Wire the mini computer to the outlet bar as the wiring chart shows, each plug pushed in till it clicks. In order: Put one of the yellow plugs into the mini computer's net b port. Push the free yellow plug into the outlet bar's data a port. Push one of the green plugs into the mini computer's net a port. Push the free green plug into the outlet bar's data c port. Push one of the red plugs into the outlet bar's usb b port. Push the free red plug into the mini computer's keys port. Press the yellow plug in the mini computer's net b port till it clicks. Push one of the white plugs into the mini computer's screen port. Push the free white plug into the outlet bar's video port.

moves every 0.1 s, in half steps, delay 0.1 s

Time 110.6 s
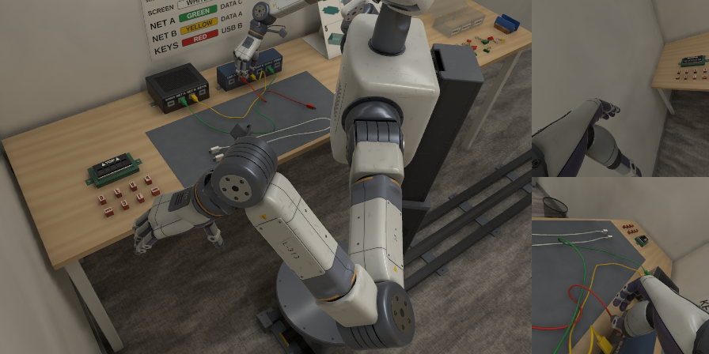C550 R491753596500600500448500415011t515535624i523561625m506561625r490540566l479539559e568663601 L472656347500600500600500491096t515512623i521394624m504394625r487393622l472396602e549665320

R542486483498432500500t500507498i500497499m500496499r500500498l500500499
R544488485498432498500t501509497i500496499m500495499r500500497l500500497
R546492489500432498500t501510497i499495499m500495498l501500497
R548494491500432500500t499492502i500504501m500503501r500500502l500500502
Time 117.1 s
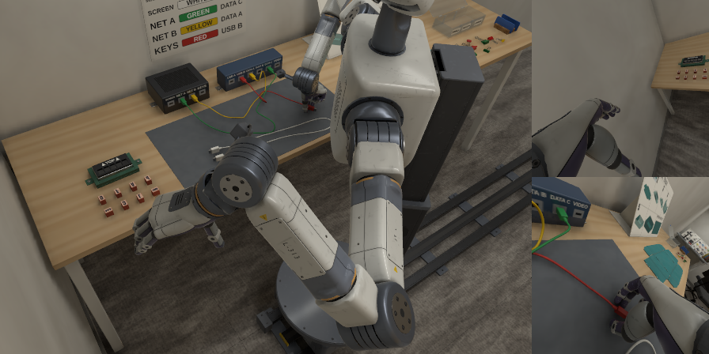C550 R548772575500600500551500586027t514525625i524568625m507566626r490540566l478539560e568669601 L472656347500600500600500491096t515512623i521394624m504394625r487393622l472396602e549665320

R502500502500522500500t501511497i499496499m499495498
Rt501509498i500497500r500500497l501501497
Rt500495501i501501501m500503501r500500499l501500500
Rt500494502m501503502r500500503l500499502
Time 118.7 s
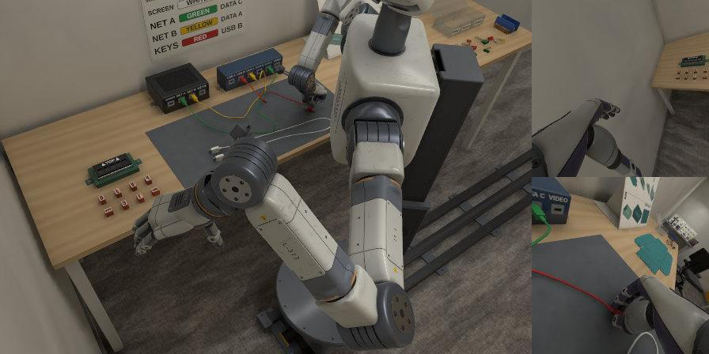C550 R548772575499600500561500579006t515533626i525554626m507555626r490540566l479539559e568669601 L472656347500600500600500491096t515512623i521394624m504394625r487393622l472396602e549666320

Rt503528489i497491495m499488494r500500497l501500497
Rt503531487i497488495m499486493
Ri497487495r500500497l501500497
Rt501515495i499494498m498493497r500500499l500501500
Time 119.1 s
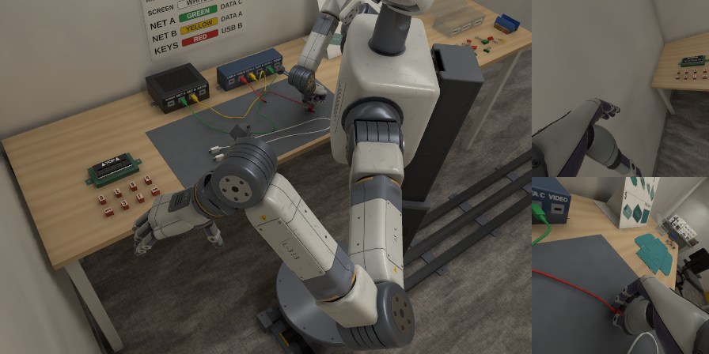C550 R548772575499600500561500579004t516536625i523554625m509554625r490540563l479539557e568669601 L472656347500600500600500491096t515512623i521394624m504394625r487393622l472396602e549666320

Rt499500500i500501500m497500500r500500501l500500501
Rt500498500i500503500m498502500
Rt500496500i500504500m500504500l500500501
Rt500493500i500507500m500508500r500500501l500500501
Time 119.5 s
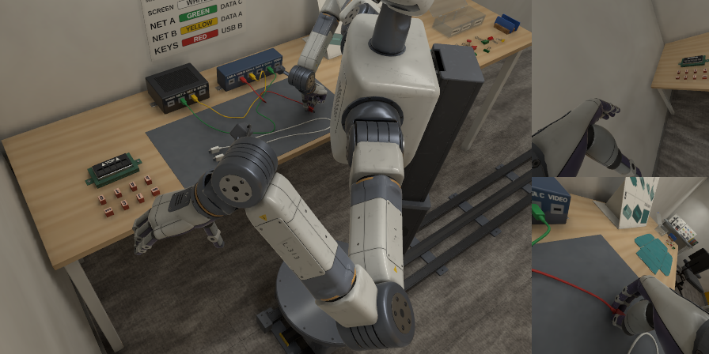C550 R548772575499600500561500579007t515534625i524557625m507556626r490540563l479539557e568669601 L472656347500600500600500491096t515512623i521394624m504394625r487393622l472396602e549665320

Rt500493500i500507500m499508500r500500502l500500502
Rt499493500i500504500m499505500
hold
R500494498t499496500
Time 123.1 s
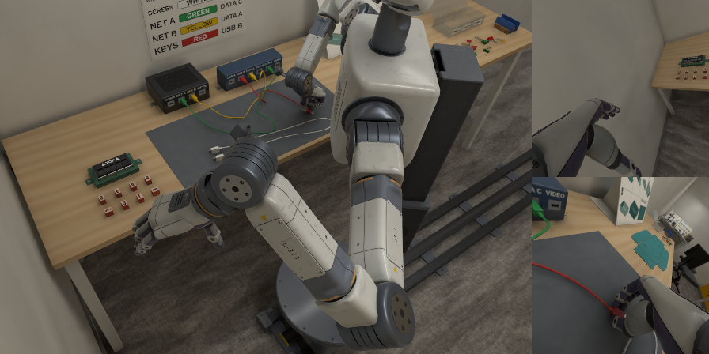C550 R547772572500600500564500576010t514534624i524559625m506559625r490540563l479539557e566671600 L472656347500600500600500491096t515512623i521394624m504394625r487393622l472396602e549665320

Rl501500498
Rr500500497l500500498
Ri498487495r500500497l500500498
hold
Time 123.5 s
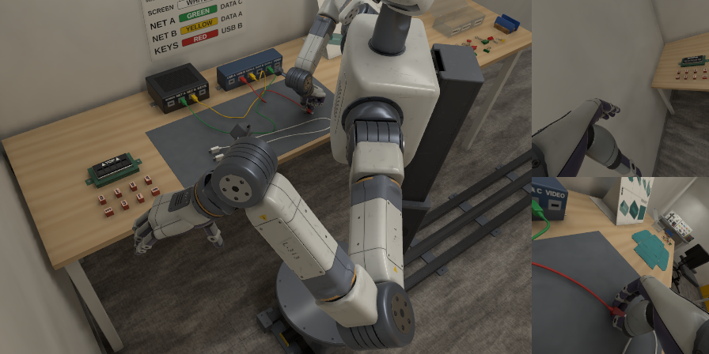C550 R547772572500600500564500576010t515534624i524559625m506559625r491540560l479539555e566671600 L472656347500600500600500491096t515512623i521394624m504394625r487393622l472396602e549665320

R500496502r499501498l500501498
R500486502500504500500
R496468500500516500500
R492452498500536500500i497487495r500501499l500501499
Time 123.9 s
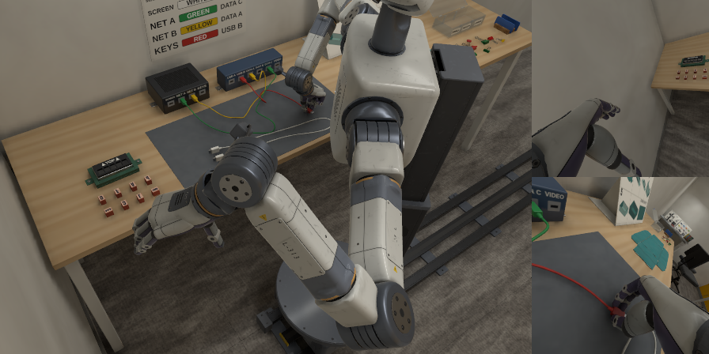C550 R547770572500600500566500575010t515534624i524559625m506559625r490541558l479540553e567669601 L472656348500600500600500491096t515512623i521394624m504394625r487393622l472396602e549666320

R480442496500554500500
R464442495500562500500
R448448493500566498500r500501499l500501499
R438458493500566498500
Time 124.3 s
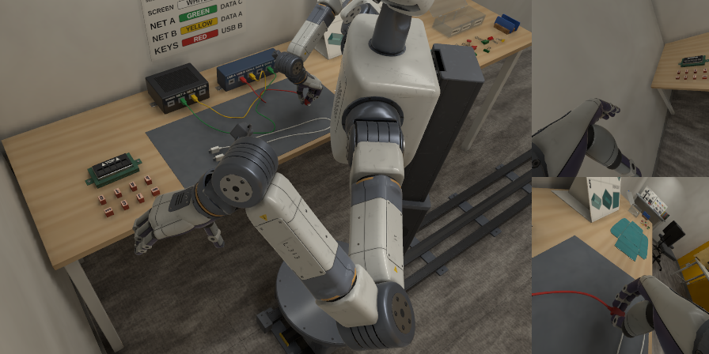C550 R541758571499600500590500543010t515534624i524559625m506559625r490541557l478541552e568665601 L472656347500600500600500491096t515512623i521394624m504394625r487393622l472396602e549665320

R430470491500566500500
R426478491500568500500e466508497
R426484489500566500500
R426488489500566502500
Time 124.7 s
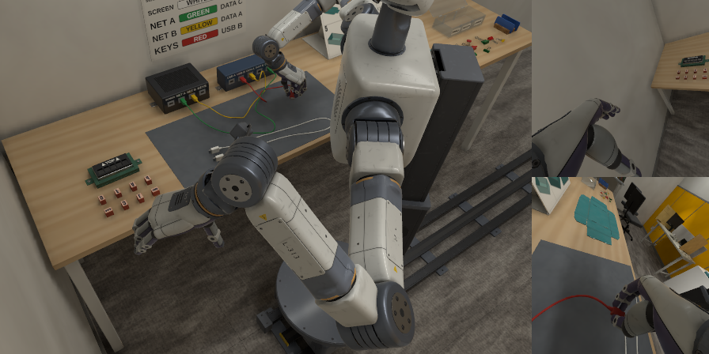C550 R526752569500600501600500495010t515534624i524559625m506559625r490542556l478542551e561667601 L472656347500600500600500491096t515512623i521394624m504394625r487393622l472396602e549665320

R426490489498566502500
R424492491498566502500
R424494491500566500500
R424496491500566500500
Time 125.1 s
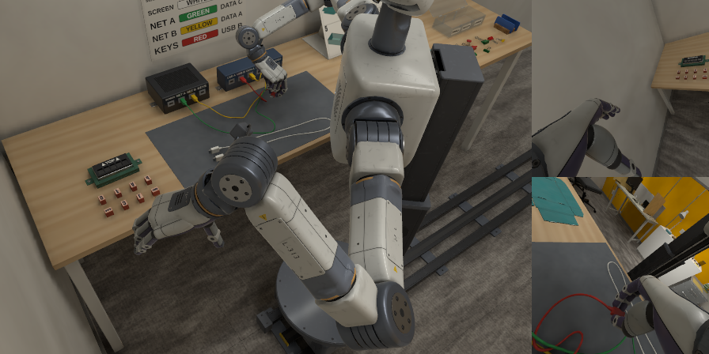C550 R510750567500600500586500449010t515534624i524559625m506559625r490542556l478542551e555670599 L472656347500600500600500491096t515512623i521394624m504394625r487393622l472396602e549665320

R424496491500566502500
R424498491500566502500
R424500491500566502500
R426500491500566502500
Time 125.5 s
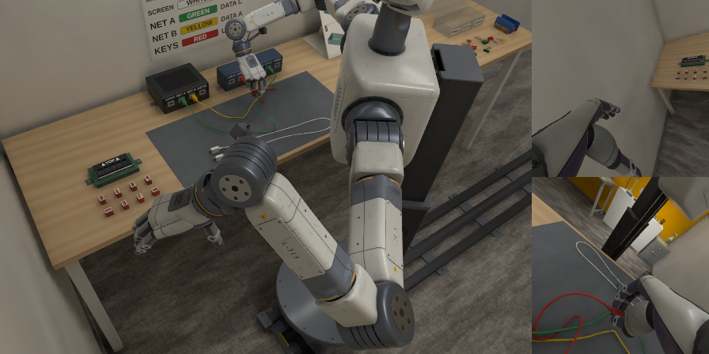C550 R494749564500600500551500414010t515534624i524559625m506559625r490542556l478542551e550672598 L472656347500600500600500491096t515512623i521394624m504394625r487393622l472396602e549665320

R426500493500566502500e486498498
R426502493500566500500e482502496
R424504493500566500500
R424506493502568502500
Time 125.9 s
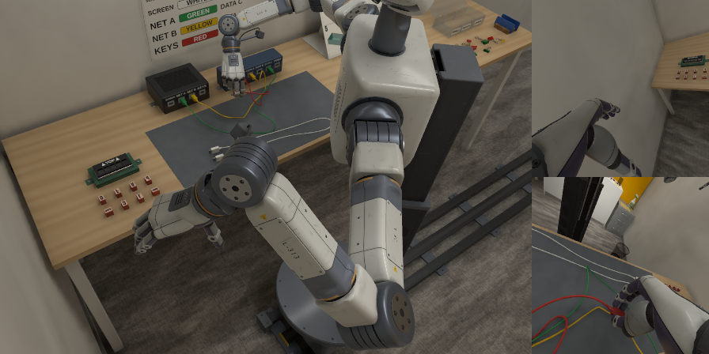C550 R478749563501600500504500400010t515534624i524559625m506559625r490542556l478542551e547674597 L472656347500600500600500491096t515512623i521394624m504394625r487393622l472396602e549665320

R424506493502566502500
R424506495502566502500
R426510497500566502500
R428516501502566502500
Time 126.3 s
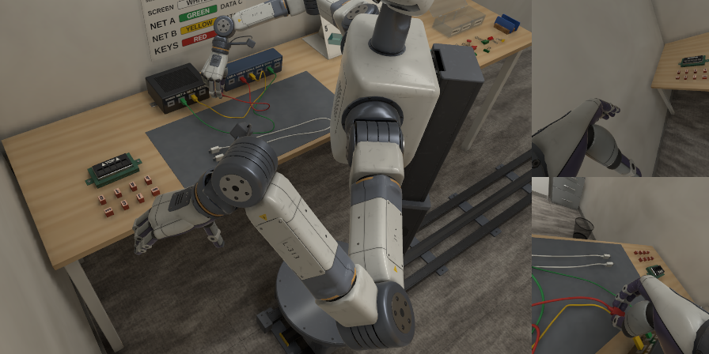C550 R462751562501600500457500410010t515534624i524559625m506559625r490542556l478542551e543675595 L472656347500600500600500491096t515512623i521394624m504394625r487393622l472396602e549665320

R432522507502564502500
R442526511502558502500
R460528513502542502500
R478524514502524502500
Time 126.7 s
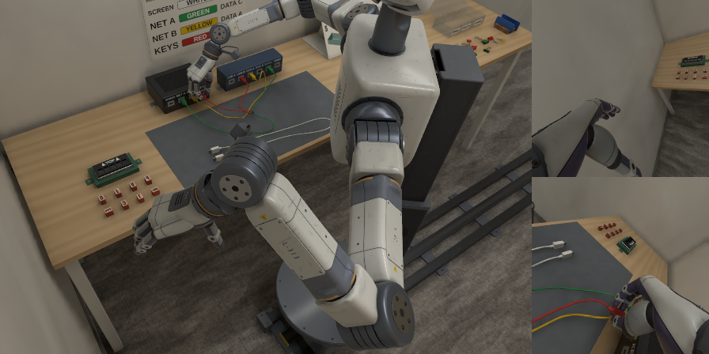C550 R448755563501600499422500437010t515534624i524559625m506559625r490542556l478542551e539677593 L472656347500600500600500491096t515512623i521394624m504394625r487393622l472396602e549665320

R490518512502510502500
hold
hold
hold
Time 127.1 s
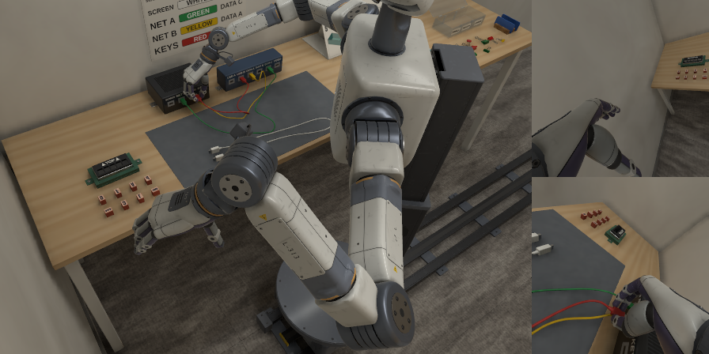C550 R446758565500600500418500443010t515534624i524559625m506559625r490542556l478542551e538678593 L472656347500600500600500491096t515512623i521394624m504394625r487393622l472396602e549665320

R520508518498500504500
R535516539494502508500
R533522545
R521522536
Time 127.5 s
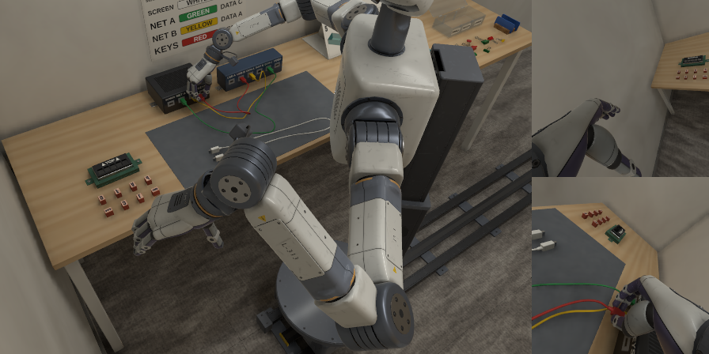C550 R450760570497600498417496444010t515534624i524559625m506559625r490542556l478542551e544679595 L472656347500600500600500491096t515512623i521394624m504394625r487393622l472396602e549666320

R508518524
R500510516
R496504510
R496502508
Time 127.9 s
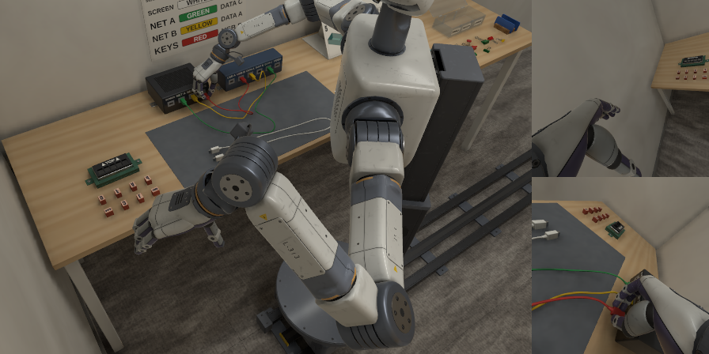C550 R452763575497600497417496444010t515534624i524559625m506559625r490542556l478542551e544680594 L472656347500600500600500491096t515512623i521394624m504394625r487393622l472396602e549666320

R496500508t504527489i497486494m499488495r500501499
R496500506
R496500506
R496500506
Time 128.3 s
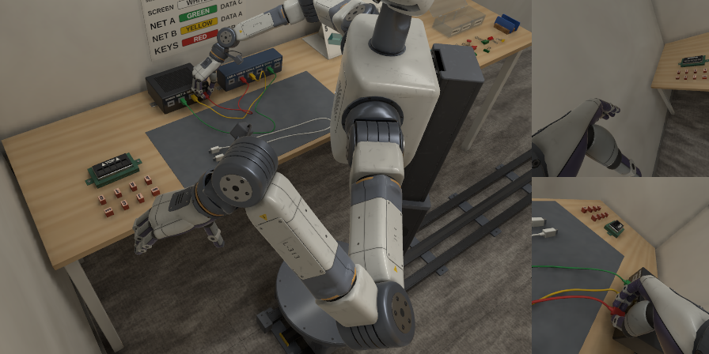C550 R451763576497600497417496444010t515534624i523559625m506559625r490543556l478542551e544680594 L472656347500600500600500491096t515512623i521394624m504394625r487393622l472396602e549665320

R496500508
R496500510500498500500
hold
R498502508
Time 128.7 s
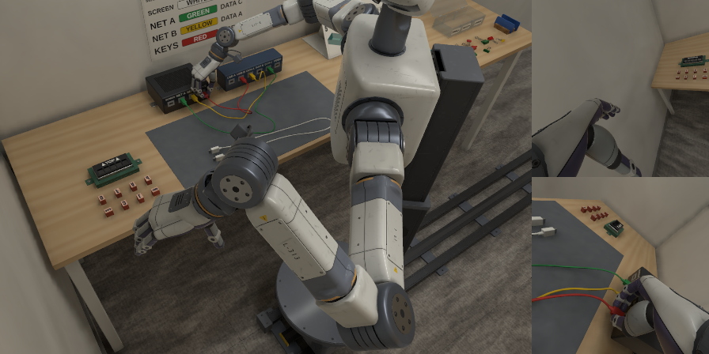C550 R450763577497600497418496443010t516534624i523559625m506559625r490543556l478542551e543681594 L472656347500600500600500491096t515512623i521394624m504394625r487393622l472396602e549665320

hold
hold
R498500512
R496500514500498502500
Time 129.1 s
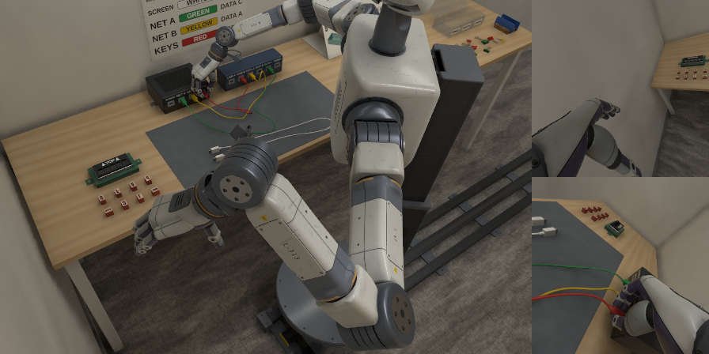C550 R450763577497600497418496443010t516534624i523560625m506559625r490543556l478542551e543681593 L472656347500600500600500491096t515512623i521394624m504394625r487393622l472396602e549665320

R496502516500496502500t501526489m500488494
R494502518502498500500
R494502520
R494500520
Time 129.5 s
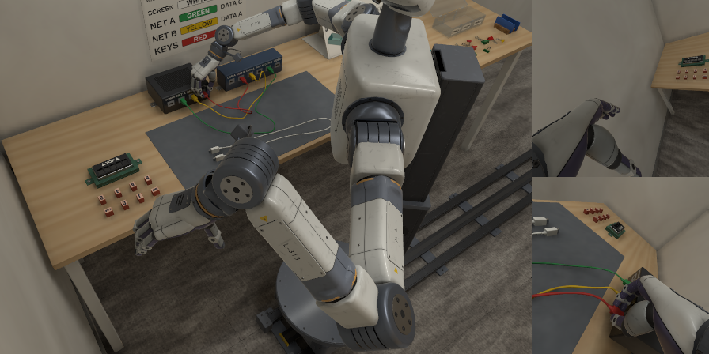C550 R450763578497600496420496441010t517535624i523560625m507559625r490543556l478542551e542682593 L472656347500600500600500491096t515512623i521394624m504394625r487393622l472396602e549665320

R494500520
R494502518
Rt498525490
hold
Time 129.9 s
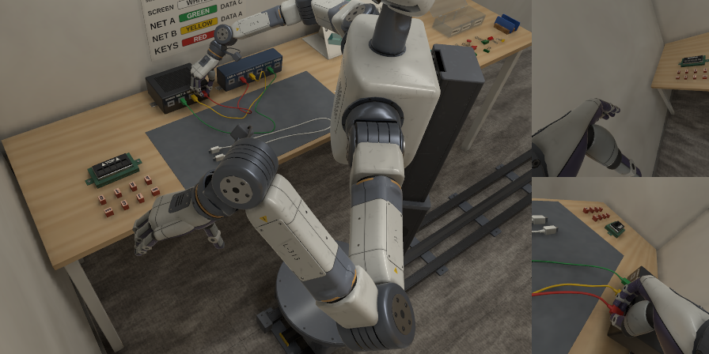C550 R449763579497600496420496441010t517535624i523560625m507560625r490543556l478542551e542682593 L472656347500600500600500491096t515512623i521394624m504394625r487393622l472396602e549666320

hold
hold
R498500508502504502500
R500500502502506502500
R500500498500508500500
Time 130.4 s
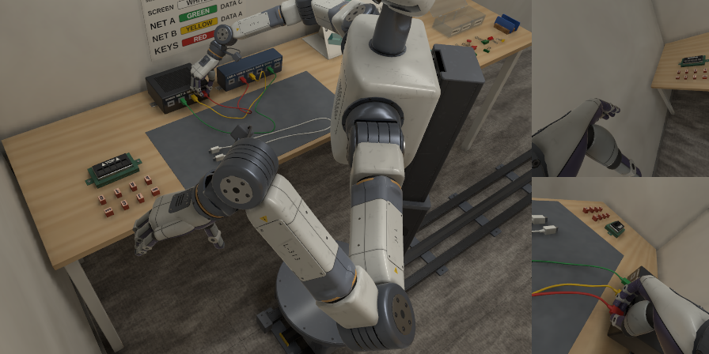C550 R449763579497600497419495442010t516534624i523560625m507560625r490543556l478542551e542682593 L472656347500600500600500491096t515512623i521394624m504394625r487393622l472396602e549666320

R500500496500508500500
R500500496
hold
hold
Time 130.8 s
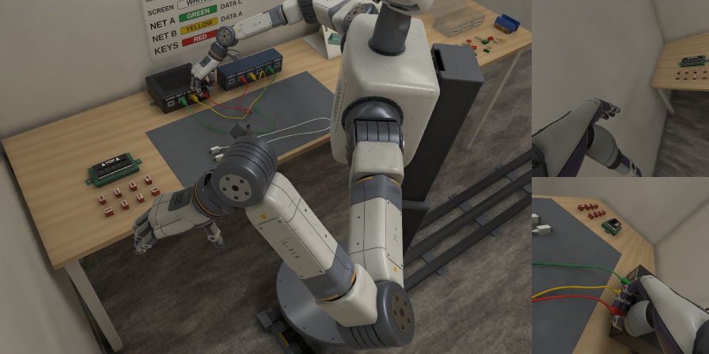C550 R450763578496600497417496445010t514534624i523559625m507559625r490543556l478542551e543681594 L472656347500600500600500491096t515512623i521394624m504394625r487393622l472396602e549665320

Rt500526489i498487495
Rt500520493i499490497m499491496
Rt500507498i500497499m500497499
Rt500499500i500501500m500501500
Rt500497500i500503500m500503500
Rt500496500i500505500m500505500
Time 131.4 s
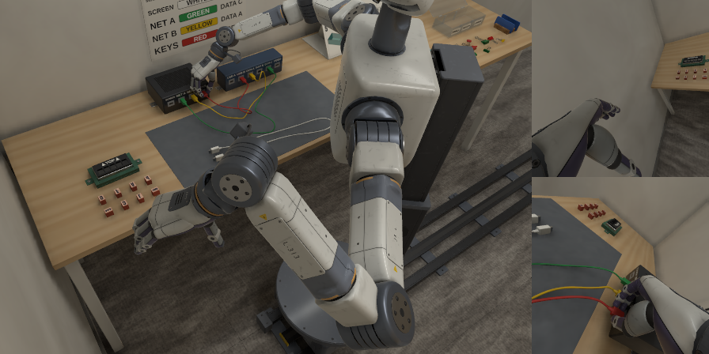C550 R450763578496600497417495445013t514532625i523560625m507560626r490543556l478542551e543681594 L472656347500600500600500491096t515512623i521394624m504394625r487393622l472396602e549665320

Rt501495500i500507500m500506500r500498504l501498502
Ri500504500m500504500r500499503l500499502
Rt501499500r500498507l501498506
R500498500r500499504l500499503
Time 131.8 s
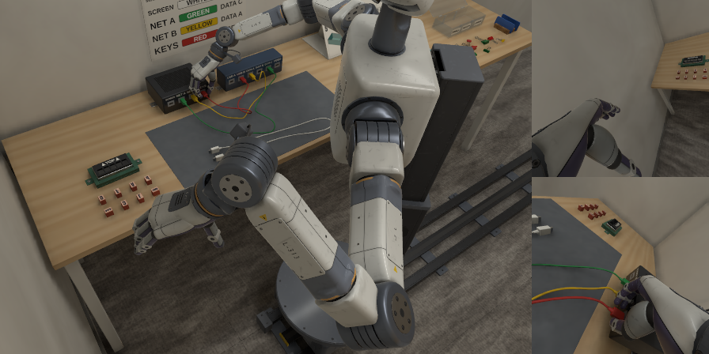C550 R449763578496600497417495445024t515527625i523566625m507566625r490541558l478541553e543681594 L472656347500600500600500491096t515512623i521394624m504394625r487393622l472396602e549665320

R502482498l501498504
R502464494t500502500i501501501m500499500r500500504l500499504
R488464484502498498500i501499501r500500502l500500502
R472474474i500499500r500500502l500500502
